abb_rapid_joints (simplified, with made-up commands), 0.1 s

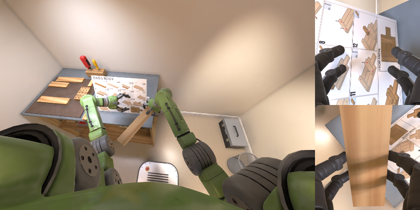R joints -30 -21 82 40 42 -96 -1, 489 98 143, 20 37 -91, 46 78 42, 56, tips 18 -36 146, 18 36 146, -18 35 146, -18 -35 146. L joints 36 -18 71 39 85 -108 -14, 536 286 136, 48 -60 -64, -79 1 -61, 75, tips 19 46 146, 18 -45 146, -18 -45 146, -18 45 146. Torso joints 815. Base. Camera 101 8 799, 55 5 -83, 10 -100 0
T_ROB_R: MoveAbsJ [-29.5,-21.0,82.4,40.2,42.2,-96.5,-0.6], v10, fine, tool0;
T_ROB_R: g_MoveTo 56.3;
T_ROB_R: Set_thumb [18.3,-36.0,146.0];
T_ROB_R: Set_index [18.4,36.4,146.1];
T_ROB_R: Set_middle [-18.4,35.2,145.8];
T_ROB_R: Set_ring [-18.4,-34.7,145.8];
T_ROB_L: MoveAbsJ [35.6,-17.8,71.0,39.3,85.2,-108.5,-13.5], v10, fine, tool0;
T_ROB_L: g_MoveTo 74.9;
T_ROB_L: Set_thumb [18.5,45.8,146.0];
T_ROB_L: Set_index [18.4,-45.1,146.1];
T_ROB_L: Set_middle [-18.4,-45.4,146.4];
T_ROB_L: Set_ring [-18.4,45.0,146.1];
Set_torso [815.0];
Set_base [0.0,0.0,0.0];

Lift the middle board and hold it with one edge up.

T_ROB_R: MoveAbsJ [-21.1,-20.6,78.1,43.0,52.9,-91.5,-19.5], v400, fine, tool0;
T_ROB_R: g_MoveTo 41.2;
T_ROB_R: Set_thumb [18.0,-7.7,137.9];
T_ROB_R: Set_index [19.4,-6.5,129.2];
T_ROB_R: Set_middle [-17.4,-5.7,130.0];
T_ROB_R: Set_ring [-17.4,6.3,129.9];
T_ROB_L: MoveAbsJ [35.4,-16.0,66.7,37.4,96.9,-112.1,-24.8], v200, fine, tool0;
T_ROB_L: g_MoveTo 75.1;
T_ROB_L: Set_thumb [18.5,46.0,146.0];
T_ROB_L: Set_ring [-18.4,45.3,146.1];
Set_base [0.1,0.0,0.0];
